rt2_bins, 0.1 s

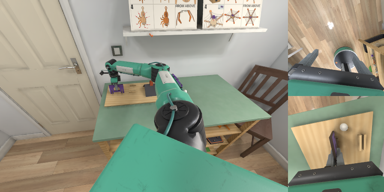R 613 -628 66, 0 0 -100, 55 -83 0, 6. L 598 343 321, 0 0 -100, 0 -100 0, 110. Base. Head -64 41. Camera 92 -77 619, 32 -68 -66, -90 -44 0

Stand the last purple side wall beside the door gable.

0 128 128 135 128 128 128 255 128 128 128 128 128 128 0 128 128 128 128 128
